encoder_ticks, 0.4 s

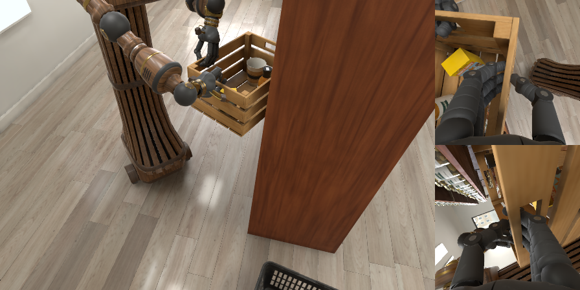R joints 49 -18 24 57 -97 82, 543 169 1045, -47 83 -31, 0 -35 -94, 0, tips 0 -6 142, 23 1 146, 0 8 147, -23 10 148. L joints -17 19 134 40 -90 40, 387 186 1022, 29 -43 -86, -91 -39 -12, 3, tips 0 12 144, 23 -8 146, 0 -9 147, -23 -9 146. Torso joints 927. Camera 1369 -329 1715, -58 35 -74, 51 86 0
2604,1842,2320,2694,948,2975,0,0,-6,142,23,1,146,0,8,147,-23,10,148,1858,2270,3569,2507,1022,2505,3,0,12,144,23,-8,146,0,-9,147,-23,-9,146,927

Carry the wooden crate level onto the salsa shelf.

2595,1841,2337,2690,943,2983,0,0,-1,139,23,-3,144,0,3,145,-23,1,144,1858,2274,3578,2510,1020,2511,0,0,-9,133,23,5,141,0,3,141,-23,3,141,928
